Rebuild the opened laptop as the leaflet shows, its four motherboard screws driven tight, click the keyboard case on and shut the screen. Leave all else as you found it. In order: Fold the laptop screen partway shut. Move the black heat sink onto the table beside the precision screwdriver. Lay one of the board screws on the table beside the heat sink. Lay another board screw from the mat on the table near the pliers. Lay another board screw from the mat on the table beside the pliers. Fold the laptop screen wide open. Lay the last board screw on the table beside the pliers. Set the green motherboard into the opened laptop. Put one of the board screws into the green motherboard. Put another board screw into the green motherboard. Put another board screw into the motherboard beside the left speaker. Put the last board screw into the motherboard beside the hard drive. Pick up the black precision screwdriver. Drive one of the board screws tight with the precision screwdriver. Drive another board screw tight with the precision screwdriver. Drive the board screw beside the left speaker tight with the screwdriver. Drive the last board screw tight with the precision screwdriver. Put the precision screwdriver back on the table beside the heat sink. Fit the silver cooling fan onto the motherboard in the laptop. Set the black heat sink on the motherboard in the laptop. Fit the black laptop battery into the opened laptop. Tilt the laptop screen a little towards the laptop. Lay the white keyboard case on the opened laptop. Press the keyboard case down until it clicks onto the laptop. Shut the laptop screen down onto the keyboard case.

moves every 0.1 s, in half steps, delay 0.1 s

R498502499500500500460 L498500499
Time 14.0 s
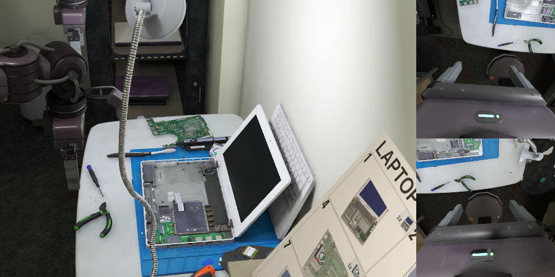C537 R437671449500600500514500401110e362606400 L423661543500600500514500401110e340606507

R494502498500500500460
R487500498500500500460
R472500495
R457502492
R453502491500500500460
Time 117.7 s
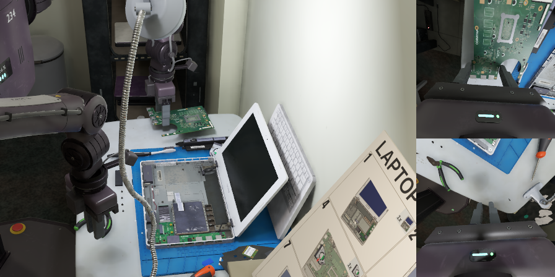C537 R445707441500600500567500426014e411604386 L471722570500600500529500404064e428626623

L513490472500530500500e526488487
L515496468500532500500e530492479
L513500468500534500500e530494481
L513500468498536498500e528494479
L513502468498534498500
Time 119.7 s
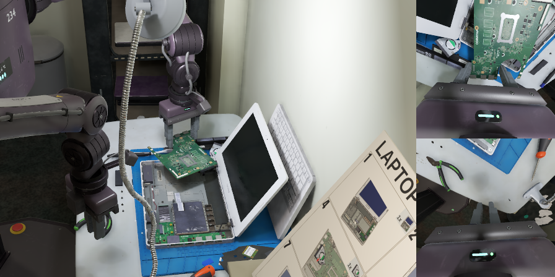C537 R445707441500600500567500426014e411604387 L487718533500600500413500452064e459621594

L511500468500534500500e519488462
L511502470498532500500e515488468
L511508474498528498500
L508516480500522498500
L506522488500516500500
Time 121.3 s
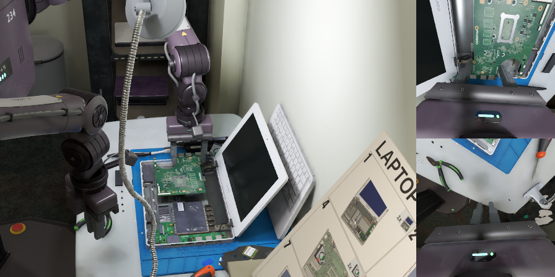C537 R445707441500600500567500426014e411604387 L491726523500600500401500487064e464623583

L498518502
L498516502
L500512502
L502506502
L502504502
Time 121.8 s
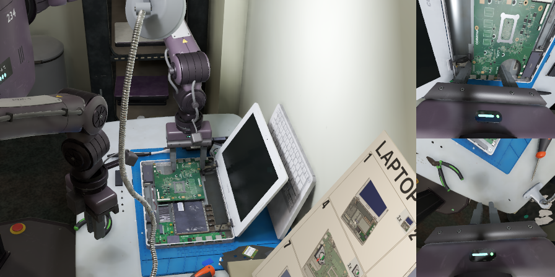C537 R445707441500600500567500426014e411604387 L490731524500600500401500487064e464626583

L500506502
hold
L500506502500500500500
hold
hold
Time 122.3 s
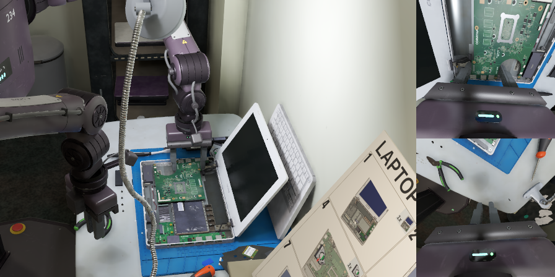C537 R445707441500600500567500426014e411604387 L491731524501600500401501486064e464626582

L500504502
L500502502500502502510
L500502502500502502508
L500502502500500500500
hold
hold
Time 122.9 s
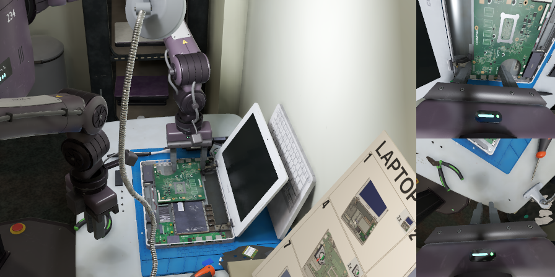C537 R445707441500600500567500426014e411604387 L490731524501600501401501487070e464626582

hold
hold
L498494500
L498484500
L498470502
L498458502e498468504
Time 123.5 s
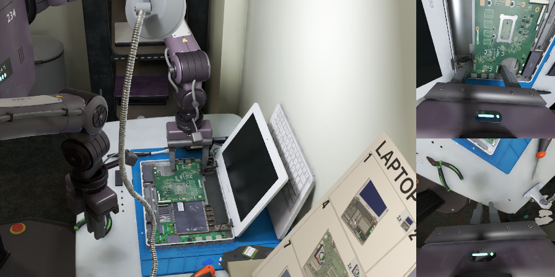C537 R445707441500600500567500426014e411604387 L491729523501600501401501487072e464625583

L500452502e496468506
L500456502e496474506
L498468502
L500478500
L498494502
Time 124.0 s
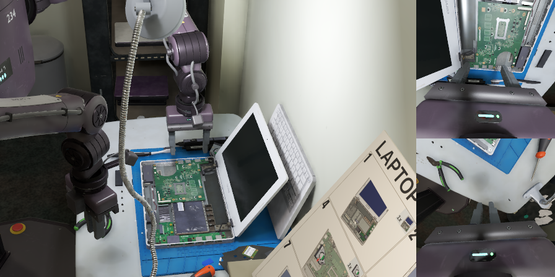C537 R445707441500600500567500426014e411604387 L491717523501600500401501487072e463618585

L500498502
hold
hold
R500504514500498500500
R501508530500494500500 L498500502
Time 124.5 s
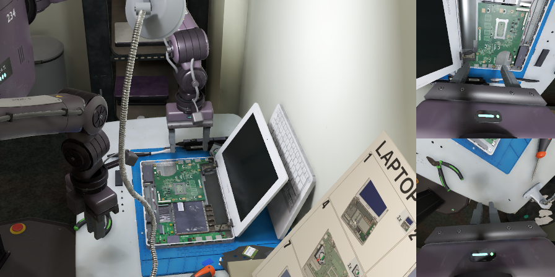C537 R445707441500600500568500426014e411604387 L491716524500600501401501487072e463618585

R505514554500488500500
R507518574500482500500 L500498502
R508522592498478500500e571502565
R508526604500474500500e574506581
R508526610500474500500e568514587 L498500502
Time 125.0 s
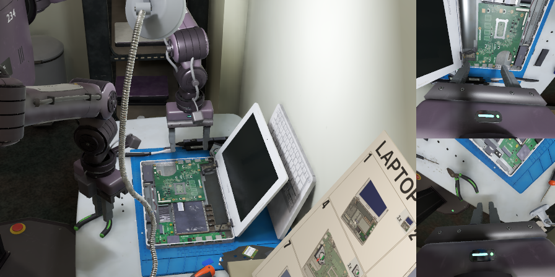C537 R447712460500600500578500438014e425605399 L491715524500600501401501487072e463618585

R510526608500474498500e560520593
R510526608500474498500e550518591
R508526608502474500500e540518595
R506530600500476500500
R508530588500480500500
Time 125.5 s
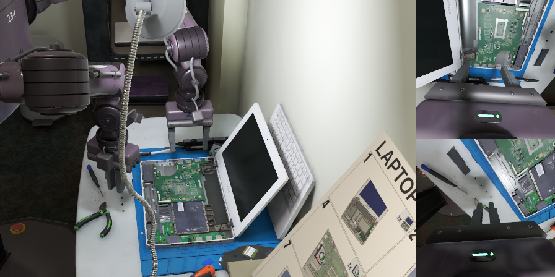C537 R449719490500600500591500460014e441611426 L491715524500600501401501487072e463618585

R505530566500484500500
R503530544502490498500
R502526522502496498500
R500518508500498500500
hold
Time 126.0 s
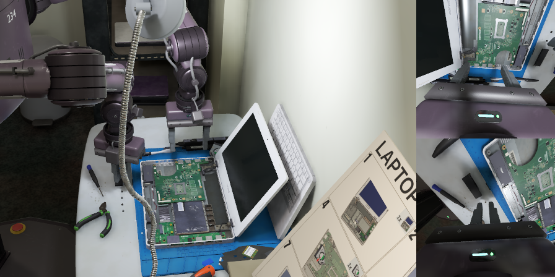C537 R450727503500600500595500470014e445618442 L491715524500600501401501487072e463618585

R500504502
hold
hold
R498506500
R498514500
R498522500
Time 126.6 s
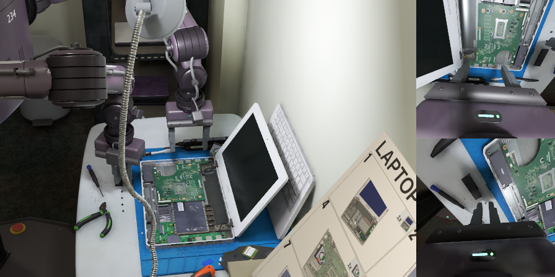C537 R450728503500600500595500470014e445618442 L491715524500600501401501487072e463618585

R498526500
R498524500
R498522500
R498514500
R500508502
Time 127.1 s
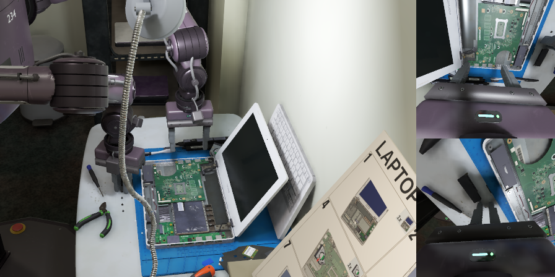C537 R450734503500600500595500470014e445622443 L491715524500600501401501487072e463618585

hold
hold
R500500502
R500498502e500486498
R498498502
hold
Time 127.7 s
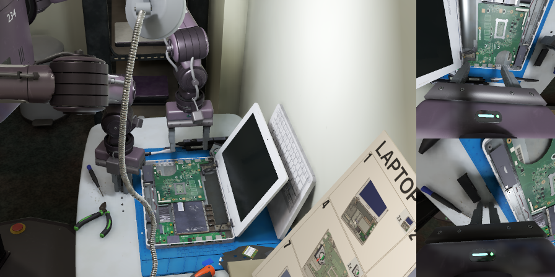C537 R450733503500600500595500470014e445622443 L491715524500600501401500487072e463618585

hold
R500500502500500500497
hold
hold
hold
R500502502500500498497
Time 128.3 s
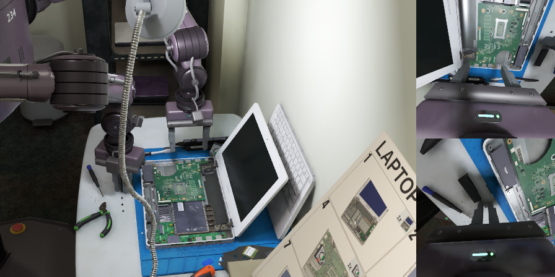C537 R450733503500600500595500470011e445621443 L491715524500600501401501487072e463618585

hold
R498502500500500500497
hold
hold
R500502502
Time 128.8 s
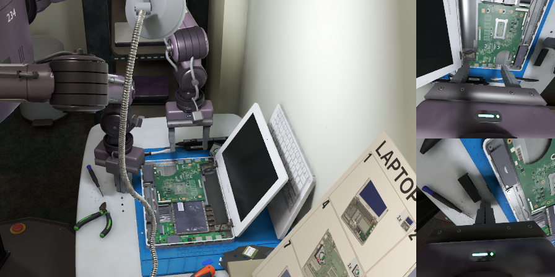C537 R450733503500600500595500470001e445621443 L491715524500600501401501487072e463618585

hold
hold
R498496502 L496500500496502500493
R498488502 L492496498490502500500
R500478502 L484492496482504502500
R500472502 L478488492474506501500
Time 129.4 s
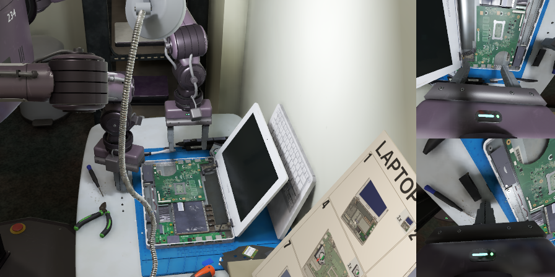C537 R450730503500600500595500470001e445620442 L489714523500600493401499489072e461618590

R500470502506500498500 L472486489468506503500
R500472504512500496500 L470484489466506503493
R500478504520500494500 L470482487464508503500
R502480504526498493500 L468482487464508503493
R502480504530498491500 L468482489464508503500
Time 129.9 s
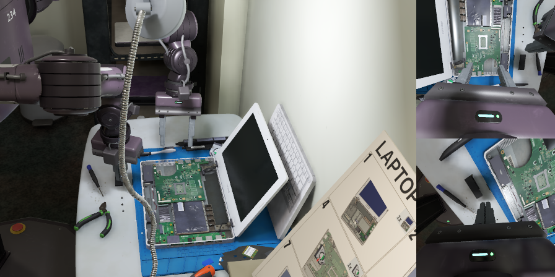C537 R450723503504599515596500470001e443617430 L481709519496592462400494496051e449622607

R502480504532500491500e474498415 L468480489464508503493
R502478506534500491500e470502421 L468480489464508503500
R502476506534498489500 L470480489464506503493
R502478504532498489500 L470480491464506503500
R502478504532500491500 L468478491462508503493
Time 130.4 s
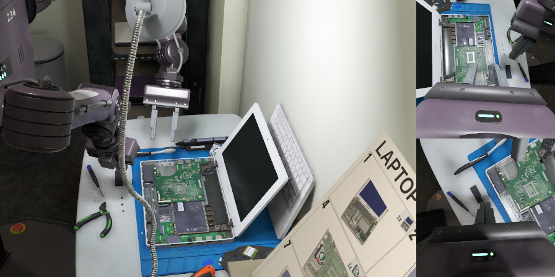C537 R451717504512590543596500471001e437618412 L473703516491576436400492505037e438625617

R502476504534500491500 L468478491464508503500
R502476504534498491500 L468478491464508503493
R500476502532498491500e451522443 L468478491464508503500
R500476502532500491500 L468478493464508503493
R502474504534500491500 L470478495464506503500
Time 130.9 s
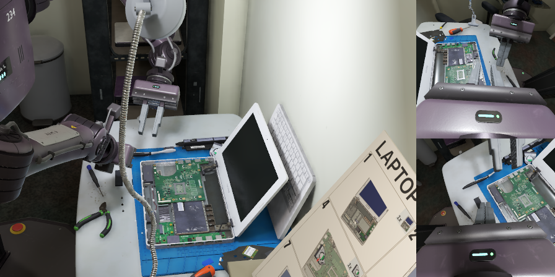C537 R451709505519570569596501472001e424625394 L465696513484550415401494515016e428628623

R502474502534498489500 L470478495464506503497
R502474500534498489500e459524471 L470476493464508503500
R500474500534500491500 L470478493464508503500
R502474502532500491500 L472482491470506501500
R502472500532500491500 L476486486476504502500
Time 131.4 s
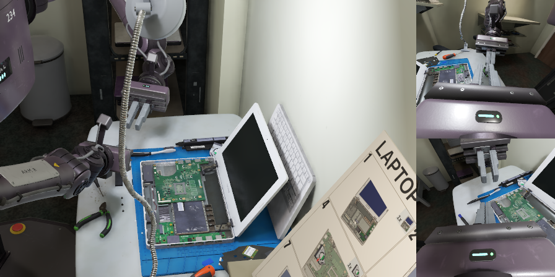C537 R451701505524542587596501473001e412633384 L456690511477518404403498523013e424631624

R502472500534498489500 L482492482484504502500
R500472498534498489500 L488498480
R500472498534500491500 L494502484498500500500
R500474498532500491500 L496504490
R500476498528500491500e496522504
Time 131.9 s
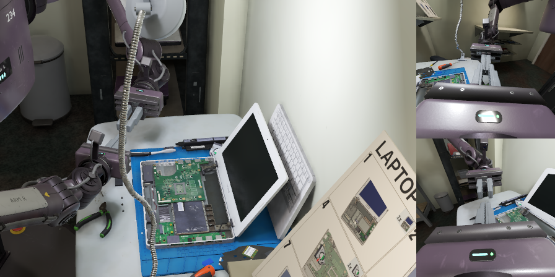C537 R452692504526507596597500474001e405643382 L452688505475509404403500525013e428633623

R500480498524498492500 L500502500e504496498
R500488500518498494500 Le504490500
R500492500512500496500
hold
hold
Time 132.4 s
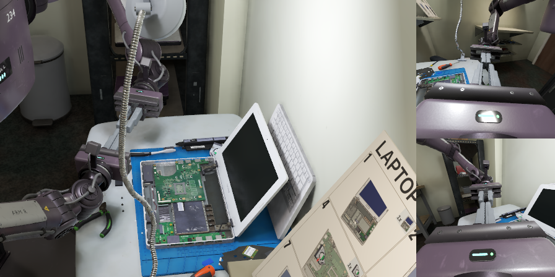C537 R452688503525491596597499475001e405647383 L452688505475509404403500525013e428632622

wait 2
L498502498
L496502494
L496504492
L498504492
L500502494
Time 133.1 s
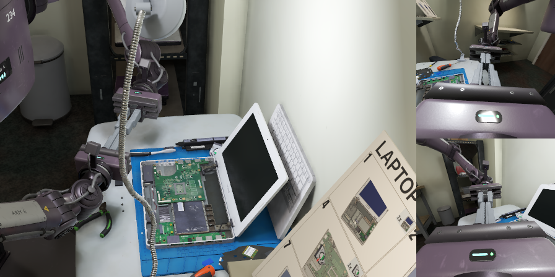C537 R452688503525491596597499475001e405647383 L452688504475509404403500525013e429633622

L500502498
hold
L498502500500500500497
hold
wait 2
L500502502498500500497
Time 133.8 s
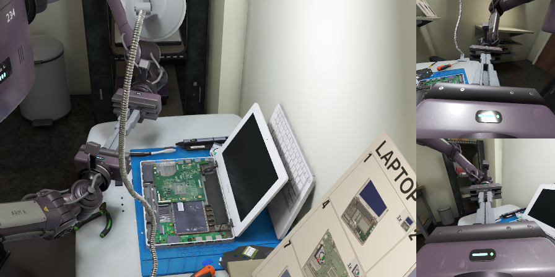C537 R451688503525491596597499475001e405647383 L452688503475509404403500525009e430633622

hold
L500504500500500500497
hold
L500502500
L500502502500500500508
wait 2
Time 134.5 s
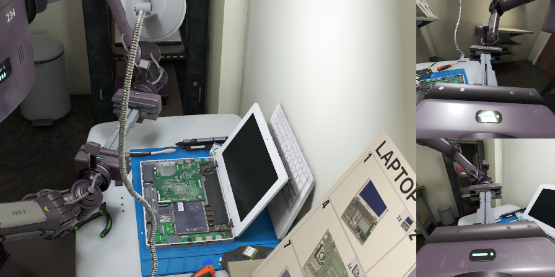C537 R452688503525491596597500475001e405647383 L452688503475509404403500525003e430633622

hold
hold
hold
R500502502500500500513 L500502500500500500505
hold
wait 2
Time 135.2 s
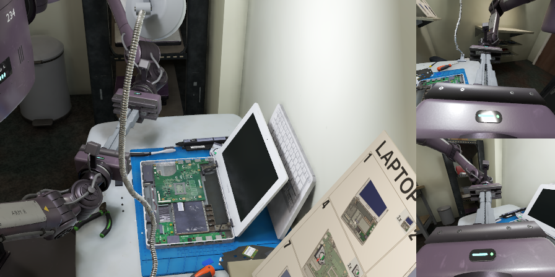C537 R452688503525491596597499475001e405647383 L452688503475509404403500525003e430633622

hold
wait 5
R500502500 L500502504
R498502496 L502502508
R496504490 L506504516502500500500
R496508484496500502500 L510504522504500500500
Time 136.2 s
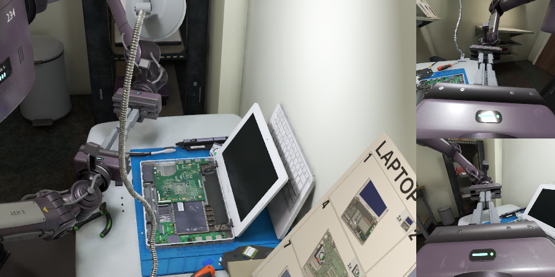C537 R451688502525491596597500475014e404647383 L452688504475509404403500525003e429633622

R496512482490500504500 L514508524510498500500
R496516486482500506500 L518516524518496498500
R498524494474502507500e480474484 L522522520526494499500
R500528502470502509500e486478488 L524524514530494499500
R502528506466500509500e500476496 L524526512534494499500
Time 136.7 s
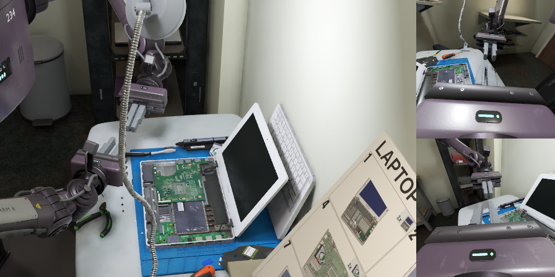C537 R450693498526508596597500474014e401642379 L456691510479525405402497521003e425630624

R504528504464500509500e508466496 L526528515536492497500
R502530504466500511500 L526528515534492497500
R500530504466500511500 L524528514534494499500
R502528502464502511500 L524528516534494499500
R502528502464502511500 L526528517534492497500
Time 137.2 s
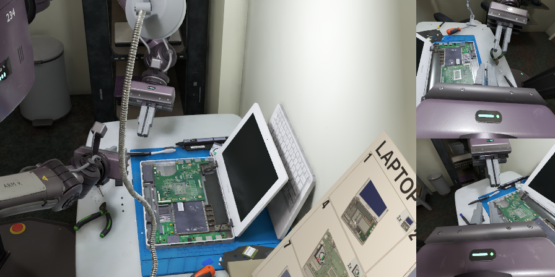C537 R451700499524542588596501474014e404635380 L463698513485555418401493513003e426628624

R500528502466500509500 L524528516534492497500
R500526502466500509500e546464525 L524526516534492497500
R500526502466500511500 L526524517534492499500
R500526500466502511500 L526524519534492499500e539484473
R500526498464502511500 L524526518534494497500
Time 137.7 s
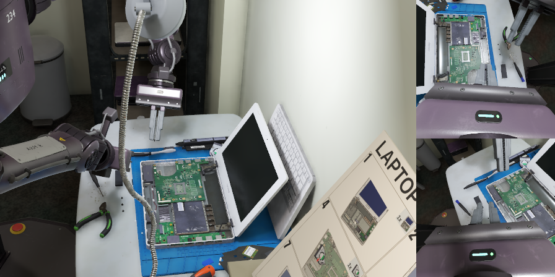C537 R451707499519570569596501472014e416627386 L470705518492579439400492503003e434627620

R498526500464500511500 L522524518534494497500
R500526500466500509500 L524524520534492499500
R500524498466500509500 L524524520534492499500
R498524498466502511500 L524522518534494497500
R498524498464502511500e548470581 L522522518534494497500
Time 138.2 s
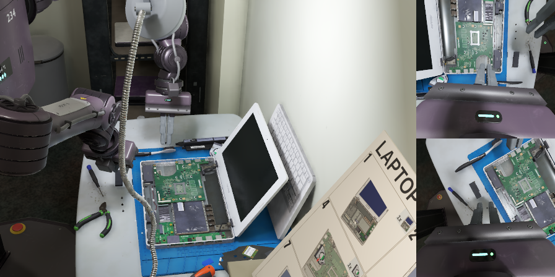C537 R451714498512590542596501471014e430619402 L477711523497594467400494494003e446623610

R498522500464500509500 L522522518534492497500
R498520498466500509500 L522522518532492497500
R498522498468502509500 L516528516526494499500
R498526498470502509500 L512536512520496498500e527500455
R498530500478500508500 L508540508512498498500e519500468
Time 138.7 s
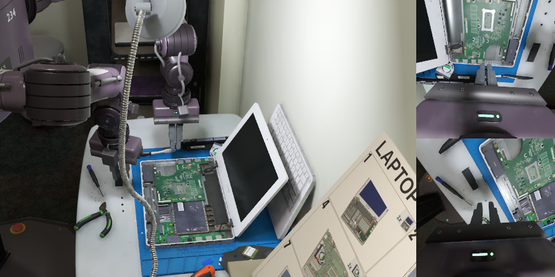C537 R451720497502600507595500470014e442615429 L482719528500600498401499486003e459621593

R498532500486500504500 L502538504e508510484
R498528500492500502500e505510526 L498534502e504512492
R498522502 L498524502500500500500e504506492
R500514504 L500512500e502502498
hold
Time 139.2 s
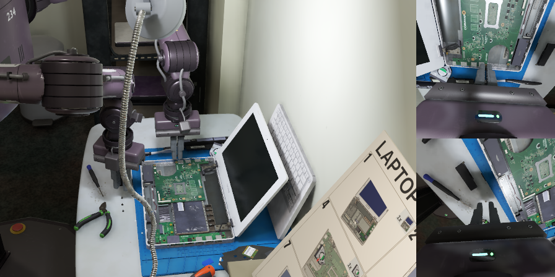C537 R450726497500600500595500470014e444617436 L483726528500600500401500486003e461623590

hold
hold
hold
L498506502
L498510502
L498516502
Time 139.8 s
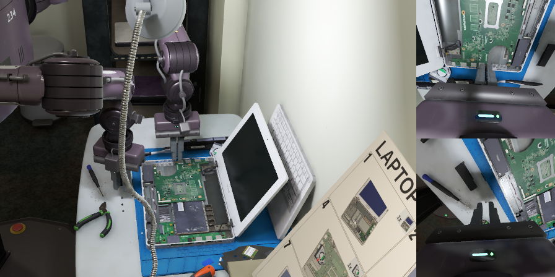C537 R450727497500600500595500470014e444618436 L483727528500600500401500486003e461624590

L498518502
L498514500
L500510500
L500506502
L500506502
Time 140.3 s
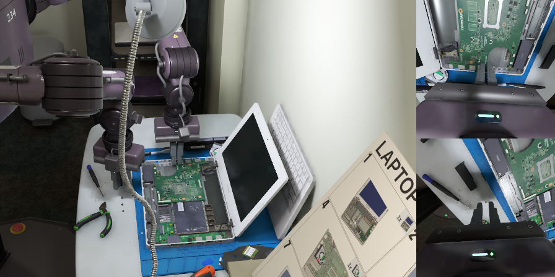C537 R450727497500600501595500470014e444618435 L483730528500600500401500486004e462626589

hold
L498504502
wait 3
L500504502500500500510
L500504502500500500508
hold
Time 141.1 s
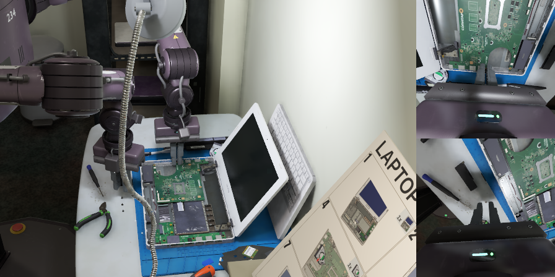C537 R450727497500600501595500470014e444618435 L483731528500600500401500486003e462626589

hold
L498504502
hold
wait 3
R500508500
R500514500
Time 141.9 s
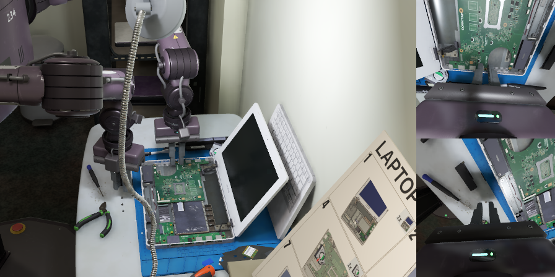C537 R450727497500600501595500470014e444618435 L483731528500600500401500486011e462626589

R500522502498500500500
R500526502
R498526504
R498522502
R500516500
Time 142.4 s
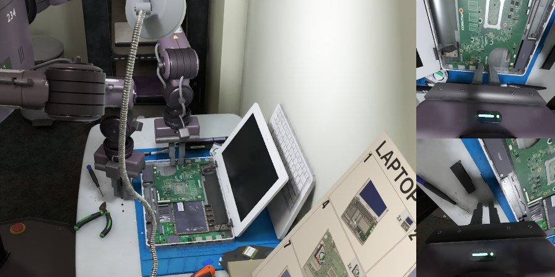C537 R450733497500600500595500470014e445622437 L483731528500600500401500486011e462626589

R500510502
hold
hold
R500502502
R500498502
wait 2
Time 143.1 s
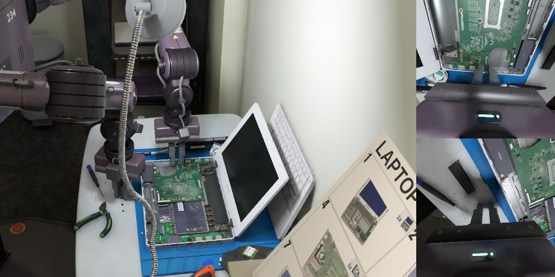C537 R451734497500600500595500470014e445623437 L483731528500600500401500486011e462626589

R498502502500500500497
hold
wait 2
R500500500500500500497
hold
R500502502500500500497
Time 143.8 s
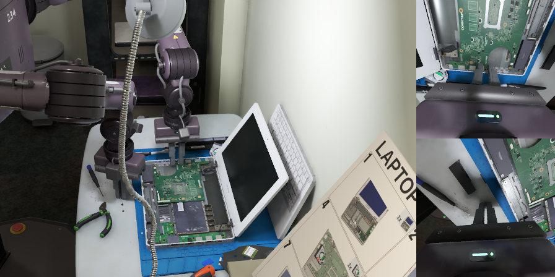C537 R450733497500600500595500470006e445623437 L483731528500600500401500486011e462626589

hold
hold
hold
R498496502 L498496502
R498488502 L498486502
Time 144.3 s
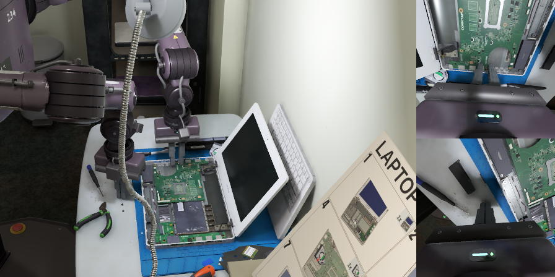C537 R450733497500600500595500470001e445623437 L483730528500600500401500486011e462626589

R500478502 L500470502
R500472502500500498500 L500460502
R500470504506500498500 L498458500496500500500
R500472504512500496500e491474462 L492462496490502502500
R500476506520498494500 L488472492482504502500e479484534
